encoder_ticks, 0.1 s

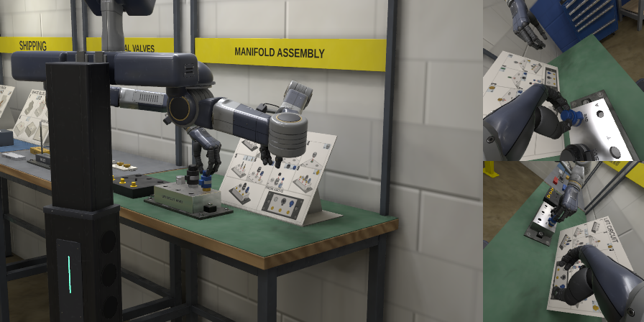R joints 94 81 -79 110 109 -75 -40, 374 -315 200, -1 0 -100, 59 81 0, 43, tips 15 18 124, 24 75 125, 6 76 125, -10 40 66, -22 39 59. L joints 22 88 -97 82 116 -55 -48, 455 -38 135, 0 0 -100, 14 99 0, 17, tips 15 -31 124, 24 -62 125, 6 -63 126, -10 -43 56, -22 -42 51. Torso joints 668. Base. Camera -1443 -1138 571, 88 45 -18, 45 -89 0
3120,2971,1148,3295,3284,1199,1591,43,15,18,124,24,75,125,6,76,125,-10,40,66,-22,39,59,2298,3049,945,2977,3366,1419,1501,17,15,-31,124,24,-62,125,6,-63,126,-10,-43,56,-22,-42,51,668,0,0,2048

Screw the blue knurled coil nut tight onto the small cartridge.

3116,2984,1166,3293,3299,1189,1600,42,15,18,124,24,75,125,6,76,125,-10,40,66,-21,39,58,2210,3034,995,2816,3454,1195,1189,2,14,-36,123,23,-57,124,6,-58,124,-10,-44,56,-21,-42,51,657,0,0,2048
